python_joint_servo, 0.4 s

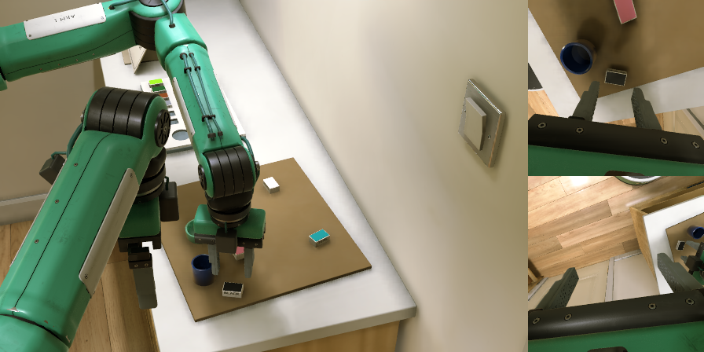R joints 116 56 -86 121 -64 104 -112, 438 -247 327, 0 0 -100, 0 100 0, 110. L joints 98 14 -107 94 96 -74 -26, 555 -17 72, 0 1 -100, 97 -25 0, 45. Torso joints 533. Camera 505 -909 974, 9 78 -62, 99 -13 -1
right.servo_j([2.026, 0.976, -1.503, 2.105, -1.116, 1.814, -1.947])
right.gripper.move(0.110)
left.servo_j([1.706, 0.246, -1.871, 1.649, 1.682, -1.300, -0.458])
left.gripper.move(0.045)
torso.move(0.533)

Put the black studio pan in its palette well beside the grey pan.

right.servo_j([2.025, 0.977, -1.503, 2.106, -1.117, 1.813, -1.947])
left.servo_j([1.679, 0.241, -1.900, 1.643, 1.651, -1.261, -0.452])
